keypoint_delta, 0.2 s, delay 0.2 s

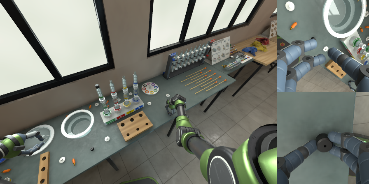R 288 911 573, 6 99 -11, 52 -13 -85, 15, tips 0 -16 144, 12 16 146, -12 16 146. L -486 581 191, 9 91 40, 22 -41 89, 9, tips 0 16 145, 12 -17 147, -12 -2 144. Base. Camera 1691, 0 74 67, 100 0 0

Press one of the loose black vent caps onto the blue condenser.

R497463508504498478491501504t500532481i500472486m500472486 L500500500499502496501498504t500500499i500500500m500500500 B500500500
